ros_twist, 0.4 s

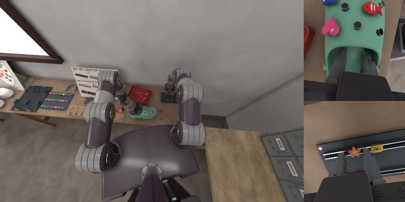R 523 -308 41, 0 0 -100, -31 -95 0, 34. L 376 7 52, -13 -40 -91, -95 30 0, 30. Base. Head -13 61. Camera 7 -16 900, 47 -11 -87, -23 -97 0

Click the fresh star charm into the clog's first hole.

right_twist: {linear: {x: -0.001, y: 0.001, z: -0.027}, angular: {x: 0.00, y: -0.01, z: 0.02}}
right_gripper: {position: 0.034}
left_twist: {linear: {x: 0.000, y: 0.000, z: 0.000}, angular: {x: 0.00, y: 0.00, z: 0.00}}
left_gripper: {position: 0.030}
cmd_vel: {linear: {x: 0.000, y: 0.000}, angular: {z: 0.000}}
head: {pan: 0.00, tilt: 0.00}
